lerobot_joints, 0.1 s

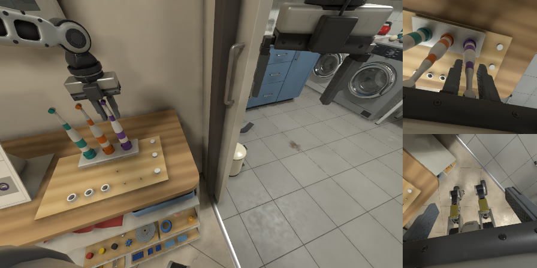R joints 129 28 -102 97 -55 93 -114, 394 -88 1169, 0 0 -100, 0 -100 0, 110. L joints -34 124 23 100 116 -71 54, 423 374 1022, 0 0 -100, 52 -85 0, 27. Torso joints 426. Base. Camera 120 18 1303, 70 15 -70, 21 -98 0
{"right_j1.pos": 129.2, "right_j2.pos": 28.0, "right_j3.pos": -102.0, "right_j4.pos": 97.0, "right_j5.pos": -55.3, "right_j6.pos": 93.4, "right_j7.pos": -113.5, "right_grip.pos": 100, "left_j1.pos": -33.7, "left_j2.pos": 124.5, "left_j3.pos": 22.8, "left_j4.pos": 100.3, "left_j5.pos": 116.3, "left_j6.pos": -71.2, "left_j7.pos": 54.2, "left_grip.pos": 25, "t1.pos": 426.4, "forward.pos": 0.0, "left.pos": 0.0, "turn_left.pos": 0.0}

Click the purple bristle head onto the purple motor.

{"right_j1.pos": 129.2, "right_j2.pos": 28.0, "right_j3.pos": -102.0, "right_j4.pos": 97.0, "right_j5.pos": -55.3, "right_j6.pos": 93.4, "right_j7.pos": -113.5, "right_grip.pos": 100, "left_j1.pos": -33.4, "left_j2.pos": 124.6, "left_j3.pos": 22.9, "left_j4.pos": 100.2, "left_j5.pos": 116.4, "left_j6.pos": -71.5, "left_j7.pos": 54.2, "left_grip.pos": 25, "t1.pos": 426.4, "forward.pos": 0.0, "left.pos": 0.0, "turn_left.pos": 0.0}
